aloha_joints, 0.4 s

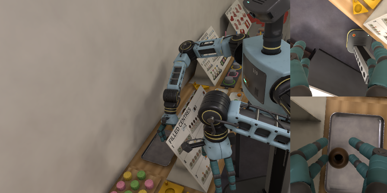R joints 78 43 -102 103 -105 43 -86, 500 -62 936, 25 43 -87, 87 -50 0, 35, tips 19 -26 131, 19 26 131, -19 27 132, -19 -27 132. L joints 152 76 -128 106 110 -108 119, 394 381 1224, 0 0 -100, 0 -100 0, 112, tips 19 66 131, 19 -66 131, -19 -66 131, -19 66 131. Torso joints 785. Base. Camera 529 830 1823, 3 -83 -56, -98 9 -19
[2.656, 1.319, -2.238, 1.858, 1.915, -1.880, 2.078, 1.00, 0.019, 0.066, 0.131, 0.019, -0.066, 0.131, -0.019, -0.066, 0.131, -0.019, 0.066, 0.131, 1.370, 0.749, -1.778, 1.792, -1.835, 0.745, -1.510, 0.32, 0.019, -0.026, 0.131, 0.019, 0.026, 0.131, -0.019, 0.027, 0.132, -0.019, -0.027, 0.132, 0.785, 0.000, 0.000, 0.000]

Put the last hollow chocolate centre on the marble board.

[2.655, 1.318, -2.239, 1.857, 1.914, -1.879, 2.077, 1.00, 0.019, 0.066, 0.131, 0.019, -0.066, 0.131, -0.019, -0.066, 0.131, -0.019, 0.066, 0.131, 1.350, 1.114, -1.788, 2.122, -2.099, 0.782, -1.144, 0.32, 0.019, -0.026, 0.131, 0.019, 0.026, 0.131, -0.019, 0.021, 0.131, -0.019, -0.022, 0.131, 0.785, 0.000, 0.000, 0.000]
